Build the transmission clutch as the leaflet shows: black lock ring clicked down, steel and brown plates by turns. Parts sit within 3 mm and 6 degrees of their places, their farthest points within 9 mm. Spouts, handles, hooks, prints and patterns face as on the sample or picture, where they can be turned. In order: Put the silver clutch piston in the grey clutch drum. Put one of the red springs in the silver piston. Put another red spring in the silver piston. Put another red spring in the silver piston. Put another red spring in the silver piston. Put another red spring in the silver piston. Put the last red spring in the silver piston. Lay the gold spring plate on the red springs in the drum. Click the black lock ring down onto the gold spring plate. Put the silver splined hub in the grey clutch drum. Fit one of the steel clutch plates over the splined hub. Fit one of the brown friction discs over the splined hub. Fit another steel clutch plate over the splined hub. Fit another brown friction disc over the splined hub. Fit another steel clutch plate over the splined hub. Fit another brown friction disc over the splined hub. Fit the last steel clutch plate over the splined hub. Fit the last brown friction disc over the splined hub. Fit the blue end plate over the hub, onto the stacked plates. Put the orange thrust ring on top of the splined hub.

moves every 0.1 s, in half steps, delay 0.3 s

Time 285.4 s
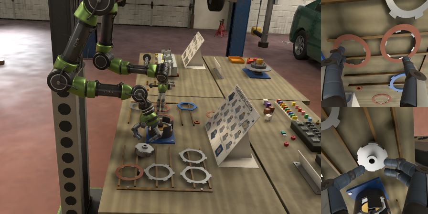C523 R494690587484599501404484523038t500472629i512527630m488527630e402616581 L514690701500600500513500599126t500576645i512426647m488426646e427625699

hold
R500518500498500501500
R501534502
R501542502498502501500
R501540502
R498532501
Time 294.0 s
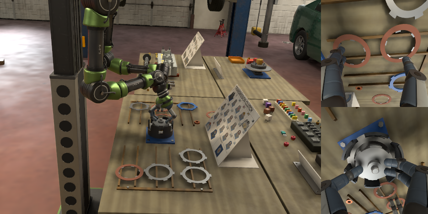C523 R512687633488599501405489531042t500468629i512527631m488527631e438626580 L514690701500600500513500599126t500576645i512426647m488426646e427625699

R565466415498500494500t500479501i500529504m500530504
R576494403498498494500t500486500i500522502m500522502
R582516395498498492500t500491500
R584526395500500492500t500497500i500507500m500506500
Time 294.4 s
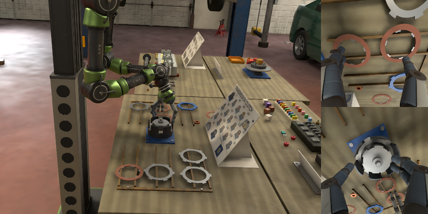C523 R516677629489599501405489531092t500440645i512549645m488549645e438626580 L514690701500600500513500599126t500576645i512426647m488426646e427625699

R586530394500500492500
R586532394500500492500m500502499
R584536395498500492500
R581540398498500492500
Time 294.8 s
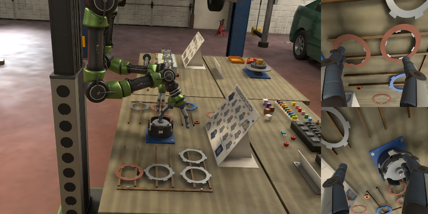C523 R530678612492600501405492530126t500425645i512572647m488572647e438626583 L514690701500600500513500599126t500576645i512426647m488426646e427625699

R572546409498498492500i500499500m500501500
R561550424498498492500
R541550449
R523542471498500494500
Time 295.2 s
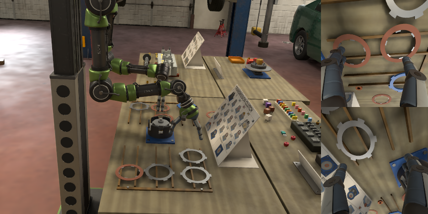C523 R545684594496600501405496530126t500425645i512575647m488573646e445627586 L514690701500600500513500599126t500576645i512426647m488426646e427625699

R509526487
R501514496
hold
hold
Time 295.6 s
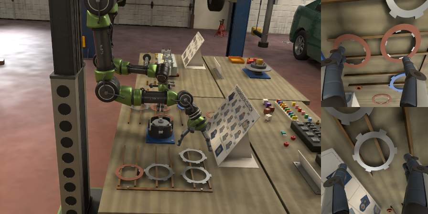C523 R553692584499600500404499529126t500425645i512573647m488574647e451626586 L514690701500600500513500599126t500576645i512426647m488426646e427625699

hold
hold
hold
Rt500497499i500513494m500513494
Ri500514493m500519490
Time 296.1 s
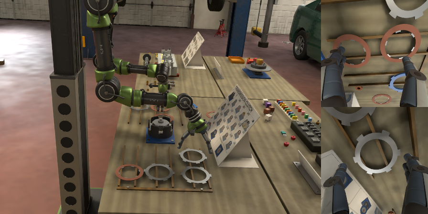C523 R554694583500600500404500529126t500425645i512574647m488574647e452626586 L514690701500600500513500599126t500576645i512426647m488426646e427625699

Rm500519489
Rm500517489
Rm500514489
hold
hold
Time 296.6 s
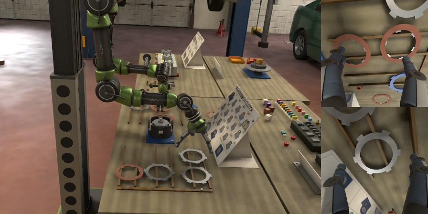C523 R554694583500600500404500529126t500422644i512585641m488590639e451626586 L514690701500600500513500599126t500576645i512426647m488426646e427625699

hold
hold
R498516501
R498532501
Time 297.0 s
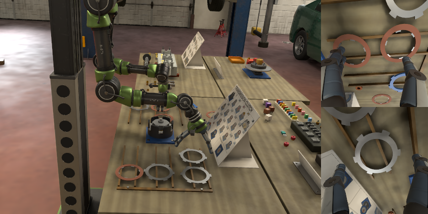C523 R554694583500600500404500529126t500422644i512587640m488603628e451626586 L514690701500600500513500599126t500576645i512426647m488426646e427625699

R499542502
R499538502
R498532501
R498524501
hold
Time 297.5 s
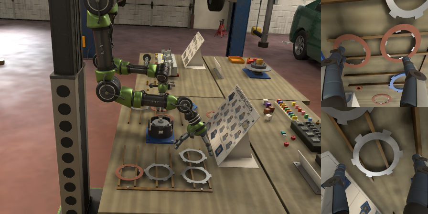C523 R554699583500600500404500529126t500422644i512587640m488604628e452626586 L514690701500600500513500599126t500576645i512426647m488426646e427625699

hold
R500500500
hold
hold
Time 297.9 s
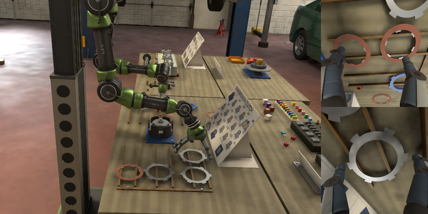C523 R554704583500600500404500529126t500422644i512587640m488604628e453626586 L514690701500600500513500599126t500576645i512426647m488426646e427625699

hold
Rt500504500i500488506
Ri500489505
Rt500505500i500490504
Rt500507501i500493502
Ri500493502
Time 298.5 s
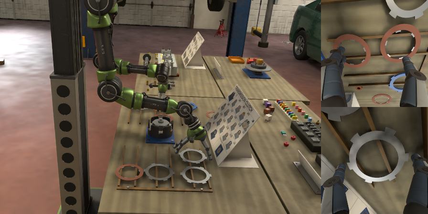C523 R554704583500600500404500529126t500424645i512583642m488604628e454626586 L514690701500600500513500599126t500576645i512426647m488426646e427625699

Rt500507501i500491502
Rt500509502i500489503
Rt500511502
Rt500513503
Rt500514504
Rt500514504
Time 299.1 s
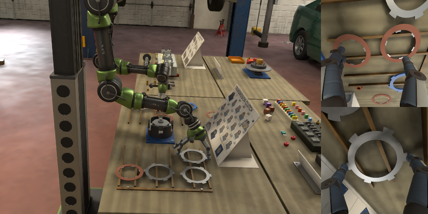C523 R554704583500600500404500529126t500430645i512577644m488604628e454626586 L514690701500600500513500599126t500576645i512426647m488426646e427625699

hold
hold
R498498499
R498496499
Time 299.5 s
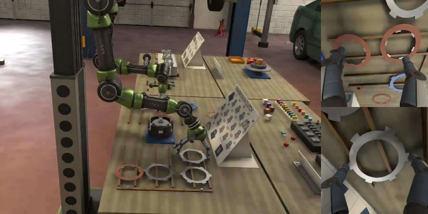C523 R554704583500600500404500529126t500433646i512579643m488604628e453626586 L514690701500600500513500599126t500576645i512426647m488426646e427625699

R498492499
R498488501
R498484501
R498480501
R498478501
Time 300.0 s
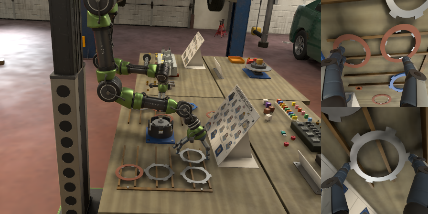C523 R554703583500600500404500529126t500434646i512580642m488604628e453626586 L514690701500600500513500599126t500576645i512426647m488426646e427625699

R500478500
R500482500
R498488501
R498492501
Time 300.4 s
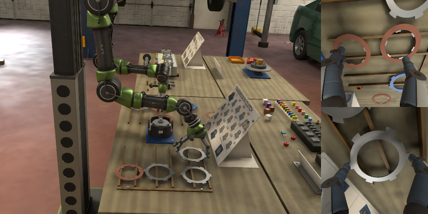C523 R554701583500600500404500529126t500434646i512580642m488604628e452626586 L514690701500600500513500599126t500576645i512426647m488426646e427625699

hold
hold
hold
R498490501
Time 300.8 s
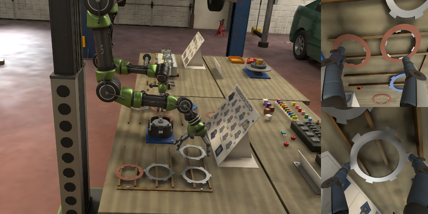C523 R554698583500600500404500529126t500434646i512580642m488604628e452626586 L514690701500600500513500599126t500576645i512426647m488426646e427625699

R498482501
R498470501
R498462501
R498462499
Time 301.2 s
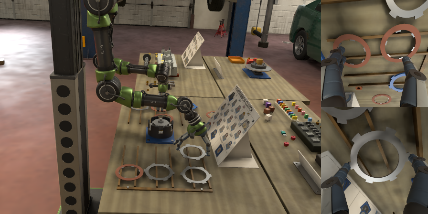C523 R554698583500600500404500529126t500434646i512580642m488604628e452626586 L514690701500600500513500599126t500576645i512426647m488426646e427625699

R498470499
R498482499
hold
R498496501
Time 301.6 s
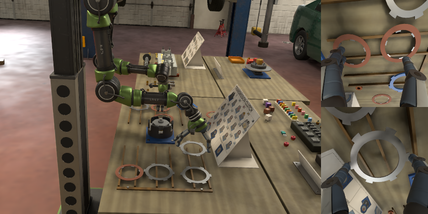C523 R554693583500600500404500529126t500434646i512580642m488604628e451626586 L514690701500600500513500599126t500576645i512426647m488426646e427625699

hold
hold
B500504500
B501516500
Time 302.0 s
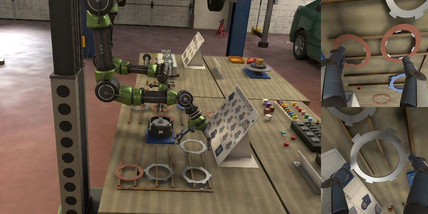C523 R554691583500600500404500529126t500434646i512580642m488604628e451627586 L514690701500600500513500599126t500576645i512426647m488426646e427625699

B501531500
L498502509500500500500 B501541500
B501542500
B501533500
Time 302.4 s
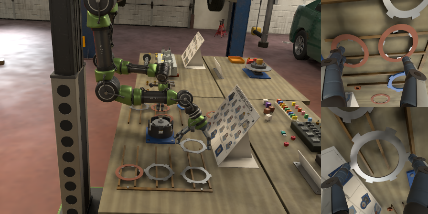C523 R554691586500600501404500529126t500434646i512580642m488604628e451626589 L514690704500600500513500599126t500575645i512426647m488426646e427625702

B501516500
hold
hold
hold
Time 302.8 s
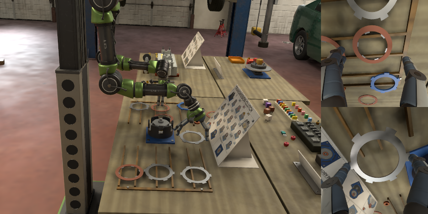C523 R554690606500600499404501529126t500434646i512580642m488604628e451626606 L514691724500600499513501599126t500575645i512426647m488426646e427625718

hold
hold
L498502513
hold
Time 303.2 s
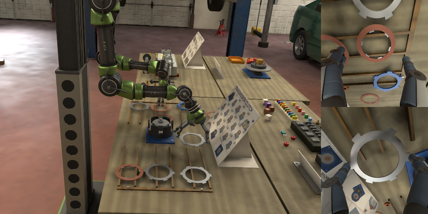C523 R554691601500600501404500530126t500434646i512580642m488604628e451626606 L514690719500600501513499599126t500575645i512426647m488426646e427626719

hold
hold
hold
hold
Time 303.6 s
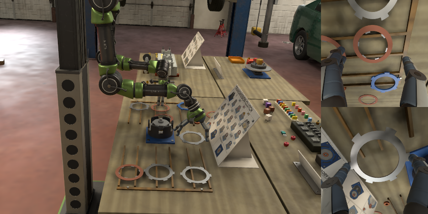C523 R554690604500600499404500529126t500434646i512580642m488604628e451626606 L514691722500600500513500599126t500575645i512426647m488426646e427625719

hold
R495480506500502500500
R491462507500506500500
R474442520500508500500
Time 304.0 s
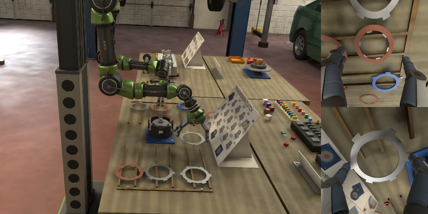C523 R554691603500600500404500529126t500434646i512580642m488604628e451626606 L514690721500600500513500599126t500575645i512426647m488426646e427625719

R454434534500512500500
R429440556500514500500
R408454570500516500500
R398468579500518500500
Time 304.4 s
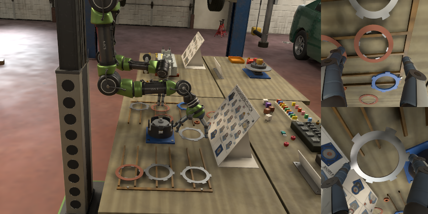C523 R552684605500600500405500533126t500434646i512580642m488604628e450627606 L514690721500600500513500599126t500575645i512426647m488426646e427625719

R393480583500518500500
R393490583501518502500
R395498582502518501500
R406510573502516501500
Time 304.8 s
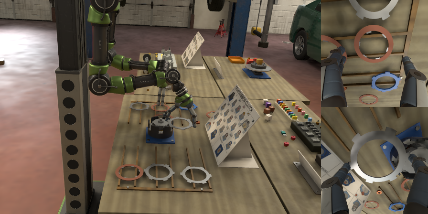C523 R537677617501600499409501542126t500434646i512580642m488604628e438626604 L514690721500600500513500599126t500575645i512426647m488426646e427625719

R422524560501514502500
R451534539501512502500
R474536520
R491526507
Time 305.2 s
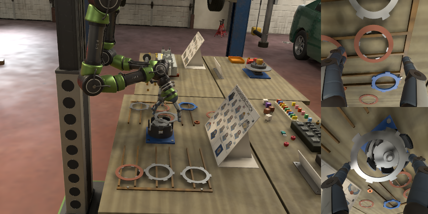C523 R520677630501600500414501551126t500434646i512580642m488604628e430625598 L514690721500600500513500599126t500575645i512426647m488426646e427625719

R498514501
hold
hold
hold
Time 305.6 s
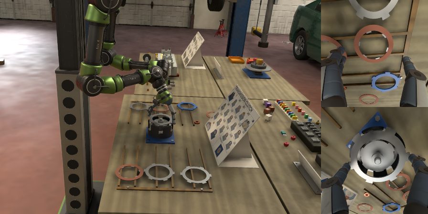C523 R515682634500600500416500554126t500434646i512580642m488604628e429625595 L514690721500600500513500599126t500575645i512426647m488426646e427625719

hold
hold
R496504501498500499500
R496508501493502498500
hold
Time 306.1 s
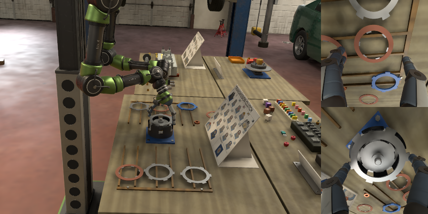C523 R515683634500600500416500554126t500434646i512580642m488604628e429625595 L514690721500600500513500599126t500575645i512426647m488426646e427625719

R498504501
hold
R498500499498500501500
hold
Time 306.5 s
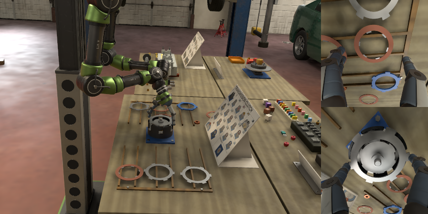C523 R515684634501600497416502555126t500434646i512580642m488604628e430625595 L514690721500600500513500599126t500575645i512426647m488426646e427625719

hold
hold
R498502501
R498506501500498500500
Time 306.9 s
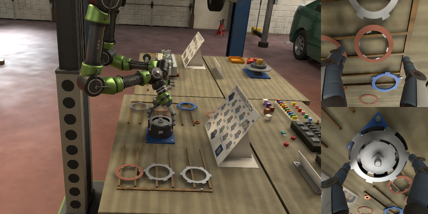C523 R515684634501600496417503555126t500434646i512580642m488604628e430625595 L514690721500600500513500599126t500575645i512426647m488426646e427625719

R498510499
R498512499
R498512499
R498514501
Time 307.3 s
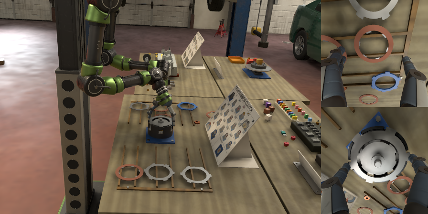C523 R515685634500600496416502554126t500434646i512580642m488604628e430625595 L514690721500600500513500599126t500575645i512426647m488426646e427625719

R498516501
R498520501
R498520501
R498520501
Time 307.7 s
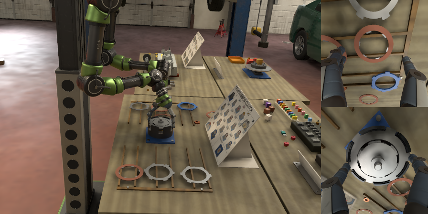C523 R515687634500600496416502554126t500434646i512580642m488604628e430625595 L514690721500600500513500599126t500575645i512426647m488426646e427625719

hold
R498506499
hold
R498500499
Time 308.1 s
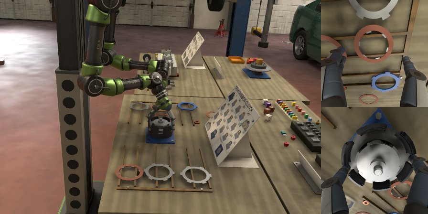C523 R515691634500600496416502554126t500434646i512580642m488604628e431625595 L514690721500600500513500599126t500575645i512426647m488426646e427625719

hold
hold
Rt500496501i500510495
Rt500501503i500516491
Rt500503504i500517490
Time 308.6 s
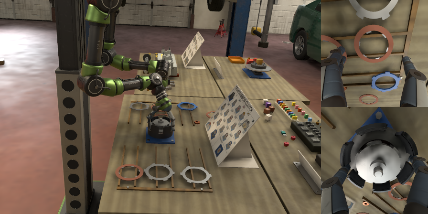C523 R515692634500600496416502554126t500434646i512580642m488604628e431625595 L514690721500600500513500599126t500575645i512426647m488426646e427625719

Rt500493499i500508495
Rt500486495i500497502
Rt500480490i500493505
Rt500491495i500493505
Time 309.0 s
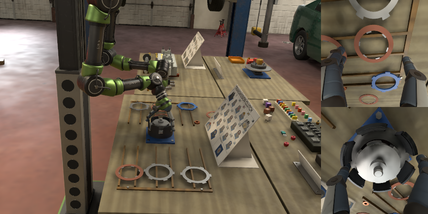C523 R515692634500600496416503554126t500433649i512596634m488604628e431625595 L514690721500600500513500599126t500575645i512426647m488426646e427625719

Rt500499499
Rt500504502i500498502
Ri500499501
Rt500502501i500499501
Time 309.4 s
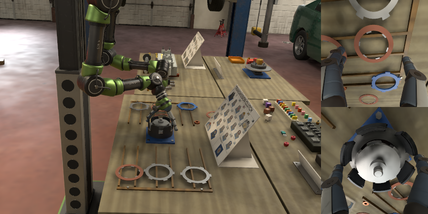C523 R515692634500600496416502554126t500418642i512589639m488604628e431625595 L514690721500600500513500599126t500575645i512426647m488426646e427625719

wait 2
R498470501 L502502501500514500500
R499438496 L507504502500530500500
R497416474502508499500 L509506504500540500500
R495418447502518499500 L511506503501544498500
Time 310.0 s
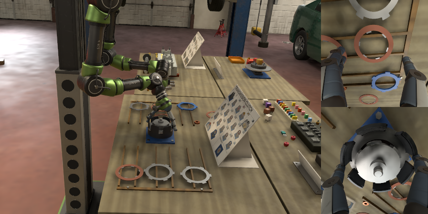C523 R515692634500600496416502554126t500421644i512588640m488604628e431625595 L514690721500600500513500599126t500575645i512426647m488426646e427625719

R494446412502524499500 L511506503501544498500
R492478386500528500500 L511508503501544498500
R492506371500530500500 L511508503499544498500
R493520367500530500500 L511508503499544498500
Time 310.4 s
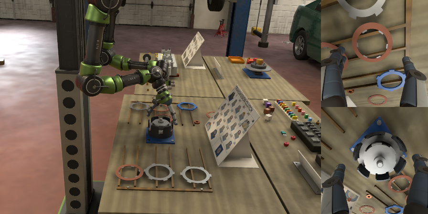C523 R515680630500600497418502558126t500422644i512588640m488604628e428624595 L516691722500600500532500595126t500575645i512426647m488426646e426625719

R493528367499530498500 L511506503501544498500
R493530367499530498500 L511506503501544498500
R493530367499530498500 L511506503501544498500
R492530365500530500500 L512508505499544498500
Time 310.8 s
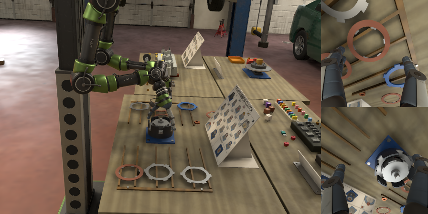C523 R514678610500600498429501571126t500422644i512588640m488604628e420623598 L518693722501600500556499583126t500575645i512426647m488426646e423625719

R492530365500530500500 L512508505500542500500
R493530367500530500500 L511508503500544500500
R494528377499528498500 L513506502499544498500
R494524391499524498500 L511506503501544498500
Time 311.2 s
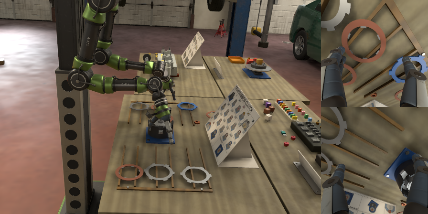C523 R513683587500600499443500582126t500422644i512588640m488604628e417623608 L520694723502600501576498565126t500575645i512426647m488426646e421624718

R495518416498520499500 L512506505501542498500
R495514439498514501500 L509506504501538498500
R496508466 L507504502499526498500
L502502501500514500500
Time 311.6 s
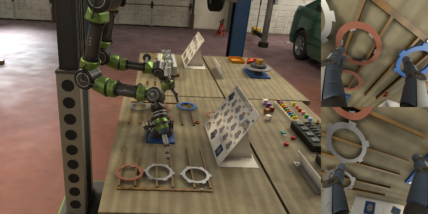C523 R512688566500600501457500590126t500422644i512588640m488604628e425624614 L523695723502600500590498543126t500575645i512426647m488426646e421624717

L501500502500506500500
hold
hold
hold
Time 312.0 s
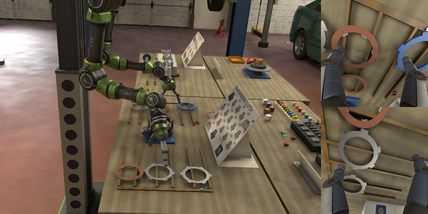C523 R512690558500600500463500593126t500422644i512588640m488604628e429625614 L524696724503600501596497527126t500575645i512426647m488426646e421624715

hold
hold
hold
hold
R499500502
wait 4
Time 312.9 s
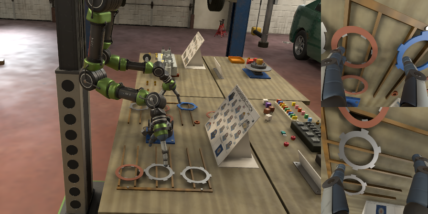C523 R512690558500600500463500593126t500422644i512588640m488604628e429625614 L524696724503600501597497526126t500575645i512426647m488426646e421624715

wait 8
Lt500495500i500504500m500505500
Lt500487500i500512500m500513500
Lt500487500
Lt500488500i500511500m500511500
Lt500488500i500511500m500512500
Lt500488500i500511500m500512500
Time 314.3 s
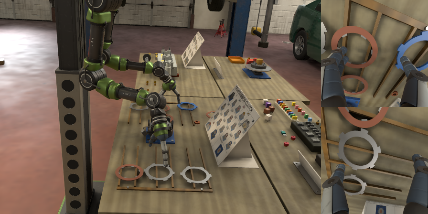C523 R512690558500600500463500593126t500422644i512588640m488604628e429625614 L524696724503600501597497526116t500567646i512434647m488434647e421624715

Lt500488500i500511500m500512500
Lt500488497i500511499m500512497
Lt500488492i500511495m500512493
Lt500487487i500512491m500513488
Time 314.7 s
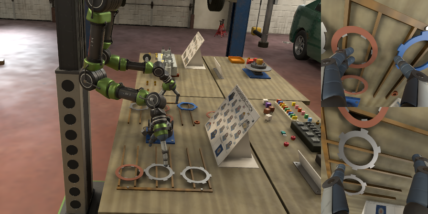C523 R512690558500600500463500593126t500422644i512588640m488604628e429625614 L524696724503600501597497526088t500553646i512447647m488448647e421624715

Lt500488487i500513485m500512487
Lt500489491i500511488m500511490
Lt500489495i500510492m500510495
Lt500490498i500510497m500509498
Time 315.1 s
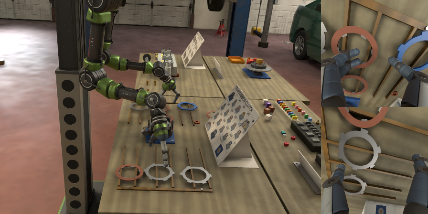C523 R512690558500600500463500593126t500422644i512588640m488604628e429625614 L524696724503600501597497526057t500537636i512462641m488464638e421624715

Lt500494499i500506499m500506499
Lt500496500i500505500m500504500
Lt500498500i500501500m500501500
Lt500495498i500503499m500503499
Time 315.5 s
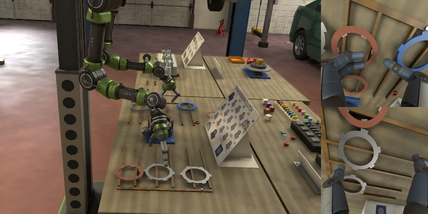C523 R512690558500600500463500593126t500422644i512588640m488604628e429625614 L524696724503600501597497526031t500524629i512475631m488476631e421624715

Lt500499500i500501500m500501500
Lt500501500i500502500
Lt500502501
hold
hold
